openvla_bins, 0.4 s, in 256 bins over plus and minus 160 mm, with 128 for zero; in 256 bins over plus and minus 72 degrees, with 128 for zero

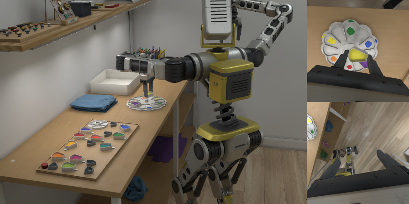R 434 -355 2098, 2 93 36, 88 -19 43, 110. L -29 -55 2150, 2 94 35, -45 33 -83, 55. Base. Camera 1588, -2 -93 -36

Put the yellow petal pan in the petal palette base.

128 128 128 128 128 128 255 160 110 186 129 158 140 116 128 128 128
